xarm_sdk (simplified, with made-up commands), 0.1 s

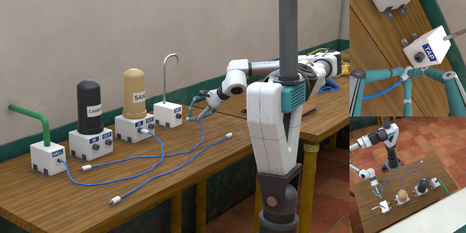R 584 -441 58, 76 -10 -64, 20 -90 38, 10, tips 0 -14 198, 5 3 196, -13 7 198. Camera -509 1386 758, 51 -80 -31, -84 -54 0
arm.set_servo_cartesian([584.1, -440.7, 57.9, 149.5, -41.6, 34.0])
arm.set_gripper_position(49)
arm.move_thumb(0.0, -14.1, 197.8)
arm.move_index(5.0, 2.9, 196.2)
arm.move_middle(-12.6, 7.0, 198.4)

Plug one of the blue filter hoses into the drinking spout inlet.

arm.set_servo_cartesian([589.5, -439.8, 58.0, 148.1, -42.7, 36.5])
arm.set_gripper_position(0)
arm.move_thumb(-1.0, 0.9, 192.8)
arm.move_index(3.0, 0.9, 195.2)
arm.move_middle(3.4, -11.0, 189.4)
